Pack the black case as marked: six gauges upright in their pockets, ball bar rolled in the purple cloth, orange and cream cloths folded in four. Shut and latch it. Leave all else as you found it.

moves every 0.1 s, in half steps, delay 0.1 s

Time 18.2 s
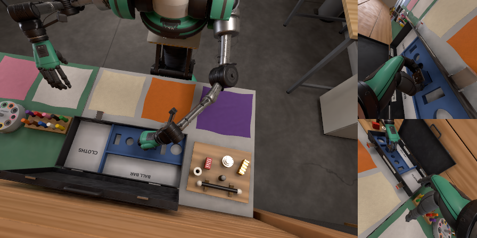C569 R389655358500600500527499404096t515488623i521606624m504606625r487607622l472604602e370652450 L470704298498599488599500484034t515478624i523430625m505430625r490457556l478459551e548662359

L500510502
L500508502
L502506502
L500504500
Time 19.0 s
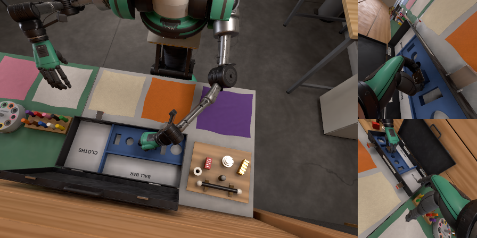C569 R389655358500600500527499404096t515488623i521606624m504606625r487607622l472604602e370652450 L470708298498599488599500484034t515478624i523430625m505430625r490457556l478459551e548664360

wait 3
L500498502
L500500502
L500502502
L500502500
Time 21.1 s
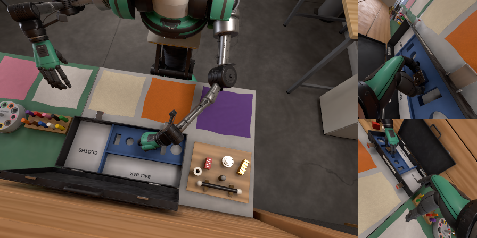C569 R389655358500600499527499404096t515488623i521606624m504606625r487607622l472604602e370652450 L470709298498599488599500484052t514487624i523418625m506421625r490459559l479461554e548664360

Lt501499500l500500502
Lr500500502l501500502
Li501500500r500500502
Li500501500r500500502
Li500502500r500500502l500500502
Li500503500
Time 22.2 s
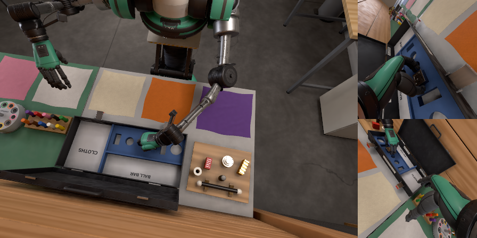C569 R389655358500600499527499404096t515488623i521606624m504606625r487607622l472604602e370652450 L470709298498599488599500484051t515486624i524419625m507421625r490460566l479461559e548663360

hold
Li499503500
hold
L500482500
L502460500
L510436498
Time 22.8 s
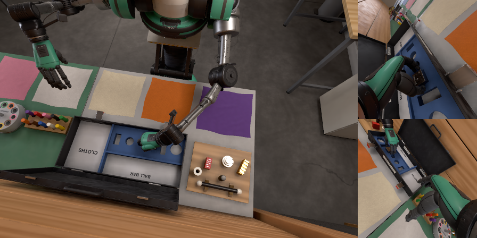C569 R389655358500600500527499404096t515488623i521606624m504606625r487607622l472604602e370652450 L470707298498599488599500484050t515486624i523421625m507421625r490460566l479461559e549662359

L522430496i501500500
L536436493500494500500
L546448489502486500500i500499500m500499500
L548470487502478500500
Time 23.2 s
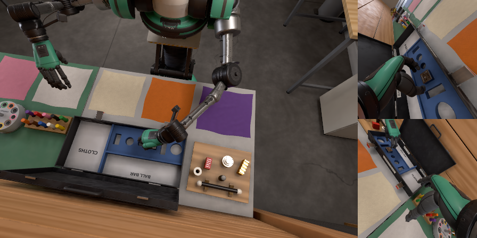C569 R389655358500600499527499404096t515488623i521606624m504606625r487607622l472604602e370652450 L475694297498599488599500486050t515486624i524421625m507421625r490460566l479461559e554659358

L546486485502470502500t500501500i500498500
L544498485504466502500m500499500
L544500483504464502500
L544498483502464502500
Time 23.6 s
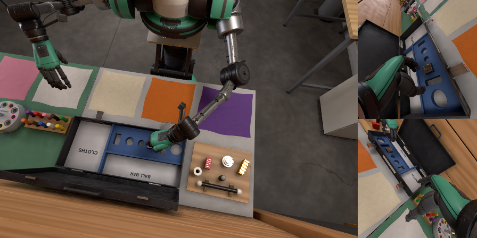C569 R389655358500600499527499404096t515488623i521606624m504606625r487607622l472604602e370652450 L485691294500600490600501507052t515487624i524420625m507420625r490460566l479461559e563660360

L544500483502464502500t500501500i500499500m500499500
L544498485502464502500e540500511
L544498485502464502500t500501500i500499500m500499500
L546500483502464502500t500501500
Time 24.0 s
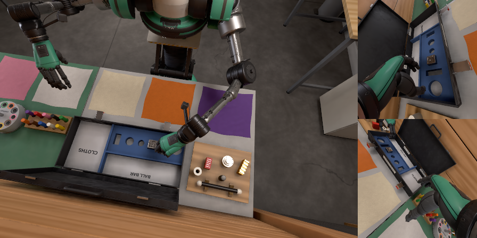C569 R389655358500600499527499404096t515488623i521606624m504606625r487607622l472604602e370652450 L493691291501600492595502532054t515487624i524419625m507419625r490460566l479461559e571661362

L544500483504464502500t500501500i500499500m500499500
L544498483504464502500t500501500
L544498483502464502500t500501500i500499500m500499500
L544500485502464502500t500501500
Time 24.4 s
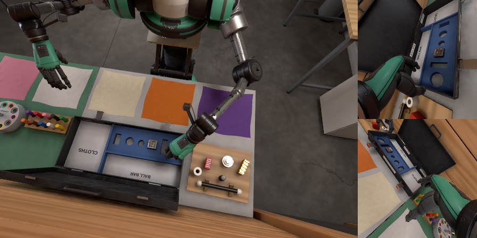C569 R389655358500600499527499404096t515488623i521606624m504606625r487607622l472604602e370652450 L503691287501600494584502555055t515488624i524418625m507418625r490460566l479461559e576661365

L544500485502464502500t500501500i500499500m500499500
L544498483502464500500t500501500
L544498483502466500500t500501500i500499500m500499500
L544498483504466502500t500501500
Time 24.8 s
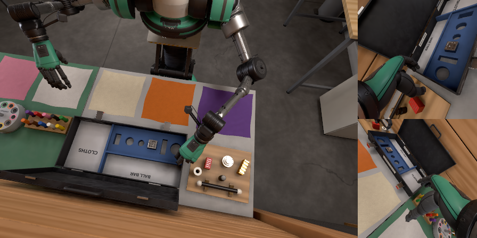C569 R389655358500600499527499404096t515488623i521606624m504606625r487607622l472604602e370652450 L511691284502600496567502574057t515489624i524417625m507417625r490460566l479461559e580661366

L546500483504464502500t500501500i500499500m500499500
L544500483502464502500t500501500
L544500485502464500500t500501500i500499500m500499500
L544498485502464502500t500501500
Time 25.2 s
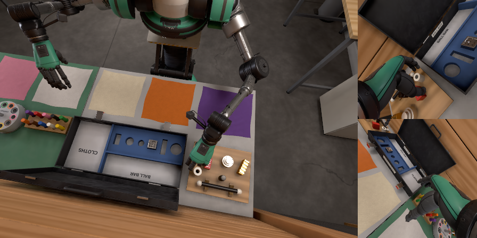C569 R389655358500600499527499404096t515488623i521606624m504606625r487607622l472604602e370652450 L520691280500600499547501588059t515490624i524416625m507416625r490460566l479461559e582661368

L544500485502466502500
L542514487502476500500e512496506
L540532491
L538544493
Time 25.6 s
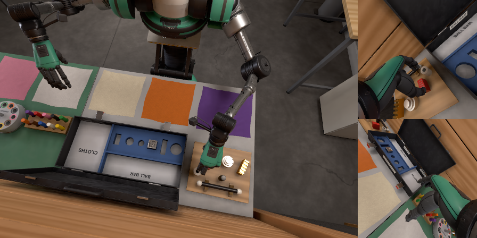C569 R389655358500600499527499404096t515488623i521606624m504606625r487607622l472604602e370652451 L529693277500600501529499596060t515491624i524416625m507416625r490460566l479461559e585661369

L536548495500500500500
L524530497
L512514498
hold
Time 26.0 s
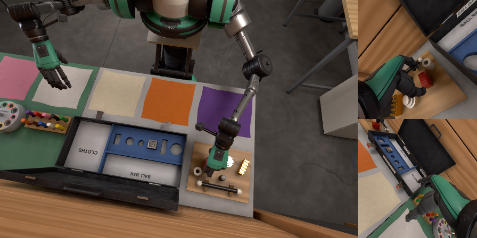C569 R389655358500600500527499404096t515488623i521606624m504606625r487607622l472604602e370652451 L535701276500600501528500596060t515491624i524416625m507416625r490460566l479461559e587663371

hold
hold
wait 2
L500502500
L498508502
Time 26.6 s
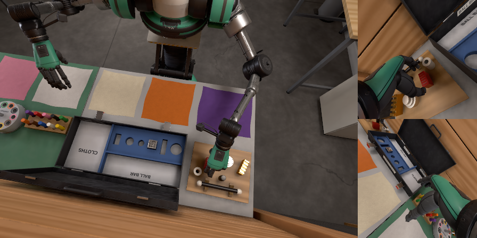C569 R389655358500600499527499404096t515488623i521606624m504606625r487607622l472604602e370652450 L535701276500600500528500596060t515491624i524416625m507416625r490460566l479461559e586663371

L498512502
L498512502
L498510500498498500500
L498512500
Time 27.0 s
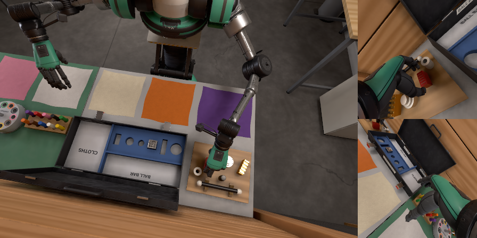C569 R389655358500600500527499404096t515488623i521606624m504606625r487607622l472604602e370652451 L535703276500600500528500596060t515491624i524416625m507416625r490460566l479461559e586664371

L498512500
L500512500
L500512500
L500512500
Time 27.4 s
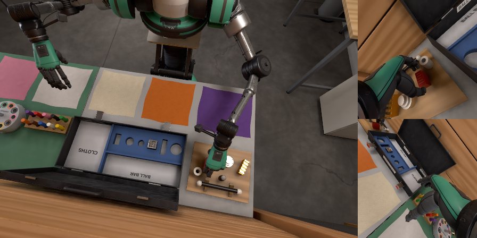C569 R389655358500600499527499404096t515488623i521606624m504606625r487607622l472604602e370652451 L534706276500600500528500596060t515491624i524416625m507416625r490460566l479461559e586665372

L500512500
L500510502
L500510502
hold
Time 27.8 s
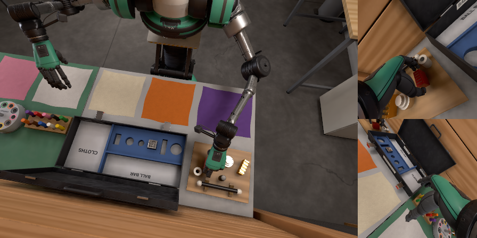C569 R389655358500600499527499404096t515488623i521606624m504606625r487607622l472604602e370652451 L534708277500600500528500596060t515491624i524416625m507416625r490460566l479461559e586665372

hold
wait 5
L500498500t500496500i500504500m500503500
Lt500495500i500505500m500505500
Lt500495500i500505500m500505500
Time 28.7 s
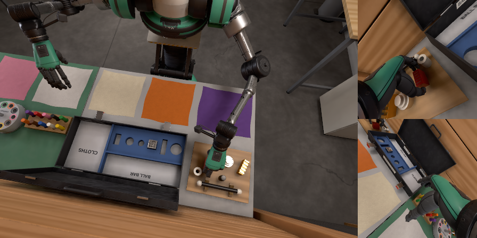C569 R389655358500600499527499404096t515488623i521606624m504606625r487607622l472604602e370652451 L534708276500600500528500596054t515488624i524419625m507418625r490460566l479461559e586665372

Lt500496500i500505500m500505500
Lt500496500i500505500m500505500
Lt500496500i500505500m500505500
Lt500495500i500502500m500502500
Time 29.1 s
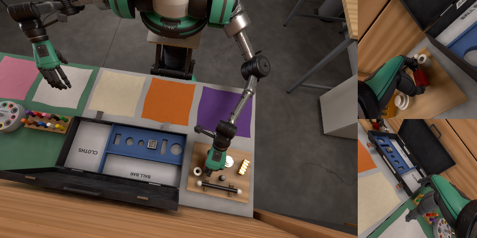C569 R389655358500600499527499404096t515488623i521606624m504606625r487607622l472604602e370652451 L534708276500600500528500596047t515486625i524424625m507423626r490460566l479461559e586665372

Lt501483497i499506499m499506498r500500497l500499498
Lt502473494i499511498m499511496l501500497
Lt503471493i498513498m499513496r500500497l501499497
Lt503471493i498516497m500515496r500500497l501499498
Lt502471493l500500498
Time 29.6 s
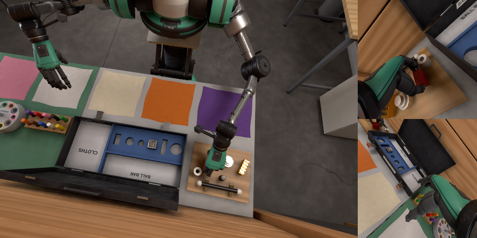C569 R389655358500600500527499404096t515488623i521606624m504606625r487607622l472604602e370652450 L534708276500600500528500596044t515483624i523424625m506424625r490460562l479460556e586665372

Li499516497m500515496r500500497l500500498
Lr500500497l500500498
hold
Lr500499497l500499498
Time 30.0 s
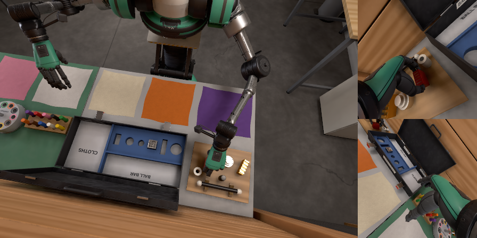C569 R389655358500600499527499404096t515488623i521606624m504606625r487607622l472604602e370652451 L534708276500600500528500596044t515483624i524424625m507424625r491460559l479460553e586665372

L500490500
L500476500
L500458500r499499499l500499499
L500446500
L494440502
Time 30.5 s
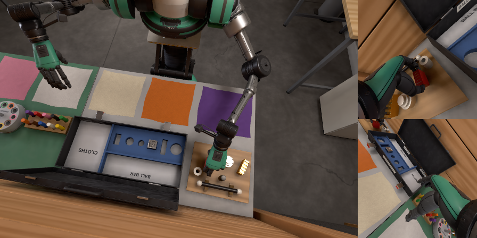C569 R389655358500600500527499404096t515488623i521606624m504606625r487607622l472604602e370652450 L534703276500600500528500596044t515483624i524424625m507424625r490458557l478458552e586663371

L482440506r500499499l500500499
L464448511
L448458513
L432470518e474492479
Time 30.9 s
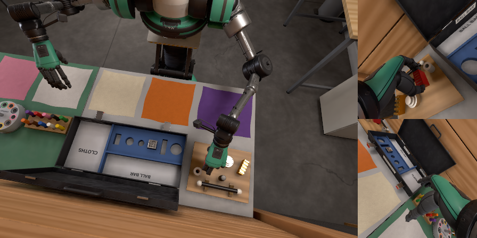C569 R389655358500600500527499404096t515488623i521606624m504606625r487607622l472604602e370652450 L530692278500600500528500596044t515483624i524424625m507424625r490457556l478458551e584661369

L418482520502498500500e468496479
L407492524
L401496526500496500500
L399498526
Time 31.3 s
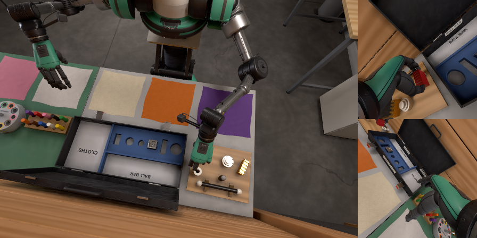C569 R389655358500600500527500404096t515488623i521606624m504606625r487607622l472604602e370652450 L513689282500600500527499596044t515483624i524424625m507424625r490457556l478458551e576661364

L399500526500496502500
L399498526500496502500
L399500526500496500500
L399498526498496500500e432494484
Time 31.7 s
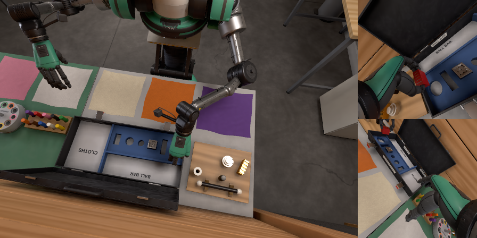C569 R389655358500600500527499404096t515488623i521606624m504606625r487607622l472604602e370652450 L493689288500600500524500597044t515483624i524424625m507424625r490457556l478458551e563662361

L399500526
L401498526500496500500
L399500528500496500500
L399498526
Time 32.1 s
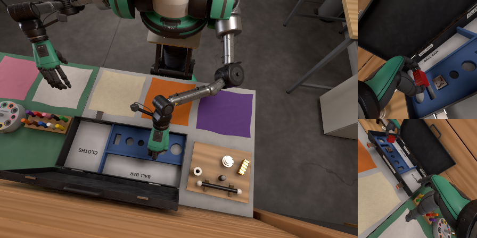C569 R389655358500600500527499404096t515488623i521606624m504606625r487607622l472604602e370652450 L473689293500600500521500598044t515483624i524424625m507424625r490457556l478458551e548661359

L399498526500496500500
L401498526500496500500
L399498526e418466504
L399500526498498502500e424446502
